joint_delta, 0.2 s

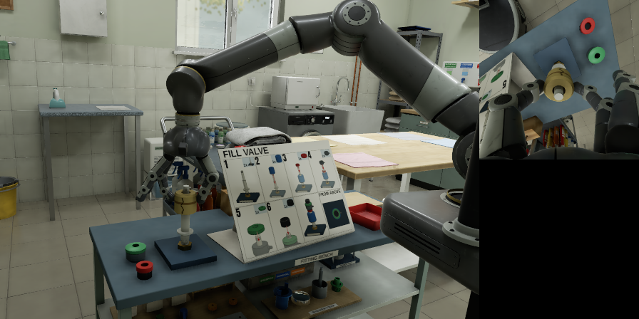R joints -32 48 40 79 -53 75 -16, 419 536 943, 1 0 -100, 33 94 1, 51, tips 0 -38 176, 30 104 172, 0 35 178, -30 104 172. Torso joints 737. Camera -482 702 1259, 92 -31 -23, -31 -95 5

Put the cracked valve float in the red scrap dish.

R498482502485504537475485t500511498i500495503m500484496r500495503
